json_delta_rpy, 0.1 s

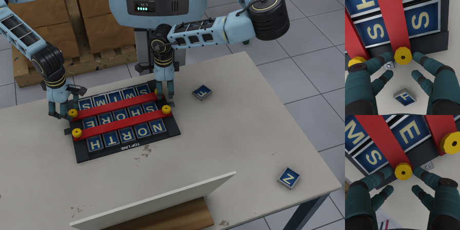R 354 -301 43, 0 0 -100, 97 -24 0, 34, tips 19 -25 131, 19 25 131, -19 25 131, -19 -25 131. L 268 15 42, 0 0 -100, -100 -8 0, 33, tips 19 24 131, 19 -25 131, -19 -25 131, -19 25 131. Base. Camera 1066 32 900, -63 1 -78, 1 100 0

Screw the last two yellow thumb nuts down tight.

{"right": {"position": {"x": 2.4, "y": 1.0, "z": 0.3}, "rotation": {"roll": 0.0, "pitch": -0.2, "yaw": 8.2}, "grip": 0.22, "thumb": {"thumb_x": 0.0, "thumb_y": 1.0, "thumb_z": 0.0}}, "left": {"position": {"x": -2.6, "y": -1.1, "z": 0.4}, "rotation": {"roll": 0.0, "pitch": -0.2, "yaw": 8.3}, "grip": 0.21, "index": {"index_x": 0.0, "index_y": 1.1, "index_z": 0.0}, "middle": {"middle_x": 0.0, "middle_y": 1.7, "middle_z": -0.2}}}
